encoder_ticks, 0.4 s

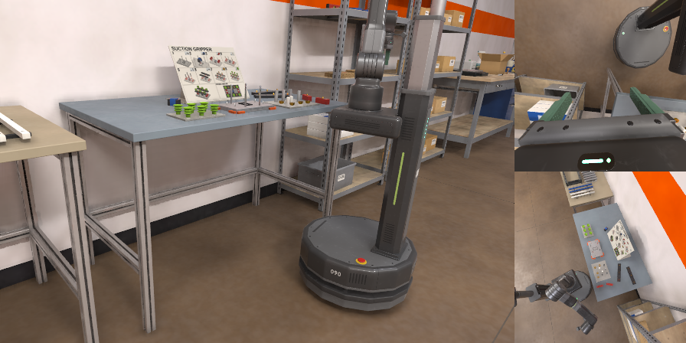R joints 73 24 88 0 67 -73, 125 -444 1075, 0 0 -100, 0 100 0, 110. Torso joints 490. Base. Camera -448 1676 1153, 50 -80 -33, -84 -55 5
2882,2323,3055,2049,2815,1214,110,490,0,0,2048

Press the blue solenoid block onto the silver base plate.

2882,2323,3054,2048,2815,1214,110,490,63,62,1975
